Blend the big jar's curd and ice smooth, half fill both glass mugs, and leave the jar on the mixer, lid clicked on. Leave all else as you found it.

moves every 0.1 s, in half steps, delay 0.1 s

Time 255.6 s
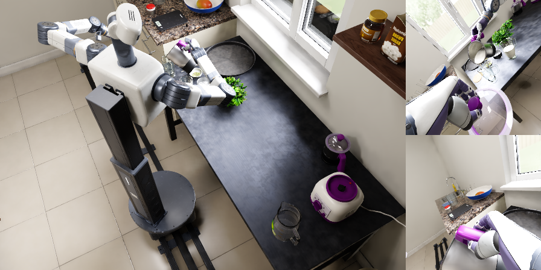C553 R456826657428554544546490588000t515539622i521553624m505545620r489547618l472548607e510805537 L363833671515599504404516479012t516474623i524442628m503451624r488453622l472451609e298753602

hold
hold
hold
hold
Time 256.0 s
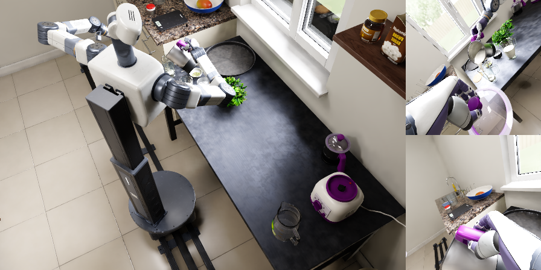C553 R456826656428554544546490588000t515539622i521553624m505545620r489547618l472548607e510805537 L363833671515599504404516479012t516474623i524442628m503451624r488453622l472451609e298753602

R499494499500500497500
R496492499
R494490500499500496500
R494490500499500496500
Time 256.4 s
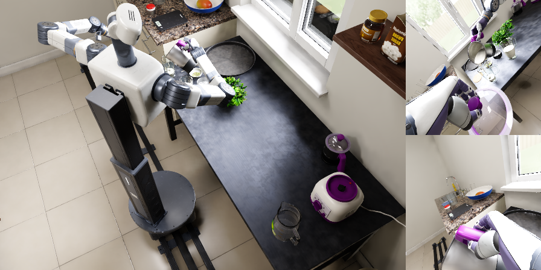C553 R455826657429555543546490588000t515539622i521553624m505545620r489547618l472548607e510805537 L363833671515599504404516479012t516474623i524442628m503451624r488453622l472451609e298753602

hold
hold
hold
hold
